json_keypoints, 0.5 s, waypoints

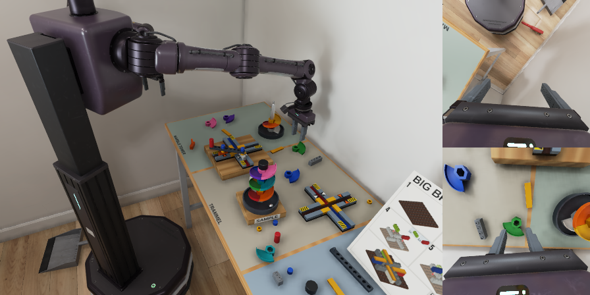R 563 -524 81, 0 0 -100, 43 91 0, 40. L 460 219 132, 0 0 -100, 0 100 0, 110. Base. Camera -476 -886 797, 65 48 -59, 58 -81 -2
{"right": {"points": [562.3, -524.1, 201.5, 549.8, -551.5, 81.4, 575.5, -496.8, 81.5]}, "left": {"points": [460.3, 219.0, 251.8, 460.1, 283.9, 131.7, 460.2, 153.9, 131.8]}, "base": [0.0, 0.0, 0.000]}

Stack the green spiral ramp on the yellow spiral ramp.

{"right": {"points": [560.6, -523.1, 141.5, 548.1, -550.5, 21.4, 573.7, -495.7, 21.5]}, "left": {"points": [460.6, 219.1, 251.6, 460.4, 283.9, 131.5, 460.5, 153.9, 131.7]}}
